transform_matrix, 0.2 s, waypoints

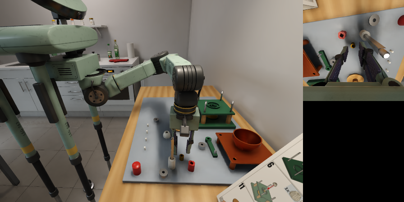R 619 -259 71, 1 0 -100, -99 13 -1, 30. Base. Camera 551 -617 429, -7 89 -45, 100 6 -4
matrix: -0.130 -0.991 0.005 0.619 -0.991 0.130 -0.002 -0.259 0.002 -0.005 -1.000 0.071; gripper: 0.030
base: 0.000 0.000 0.000

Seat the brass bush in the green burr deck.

matrix: -0.130 -0.991 0.005 0.622 -0.991 0.130 -0.003 -0.259 0.002 -0.005 -1.000 0.049
